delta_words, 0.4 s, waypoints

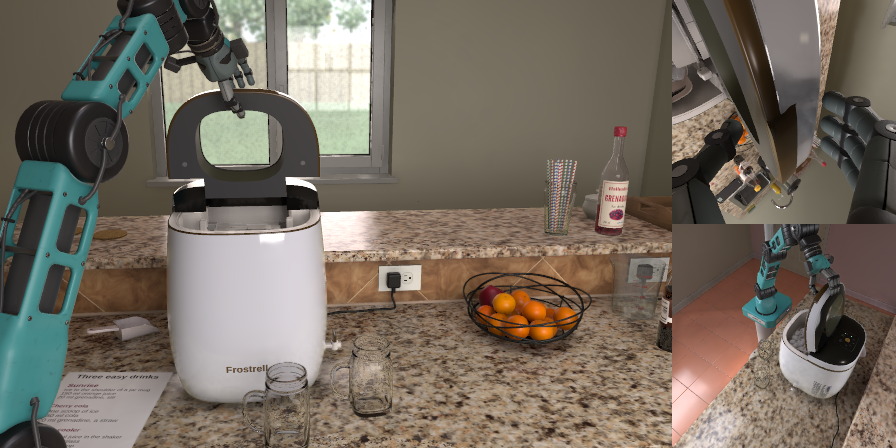R -176 39 1096, 28 68 68, -7 -69 72, 57, tips 0 -38 122, 19 34 123, 0 34 123, -19 34 123. Camera 600, 0 25 97, 100 0 0

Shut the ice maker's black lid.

R right 6 down 35 near 56 tipnear 3 cw 1 tipright 1 open 12t500495500i500508500m500508500r500507500
